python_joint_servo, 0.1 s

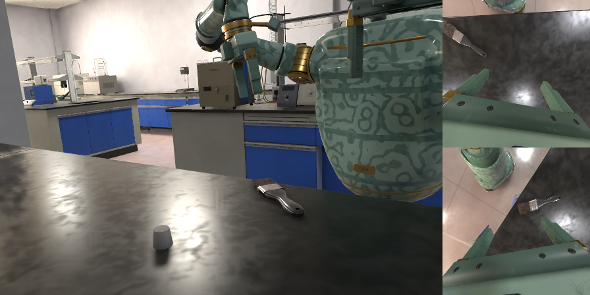R joints 126 37 -92 104 -97 109 -120, 460 -119 1067, -6 16 -99, 45 88 12, 102. L joints 129 42 -95 89 157 -130 95, 526 241 1101, 0 0 -100, 0 100 0, 110. Torso joints 243. Camera 1008 455 1105, -61 -77 -21, -77 63 -6
right.servo_j([2.199, 0.649, -1.614, 1.819, -1.690, 1.895, -2.089])
right.gripper.move(0.102)
left.servo_j([2.255, 0.734, -1.661, 1.547, 2.742, -2.270, 1.661])
left.gripper.move(0.110)
torso.move(0.243)

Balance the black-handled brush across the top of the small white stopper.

right.servo_j([2.121, 0.661, -1.579, 1.834, -1.684, 1.813, -1.897])
right.gripper.move(0.099)
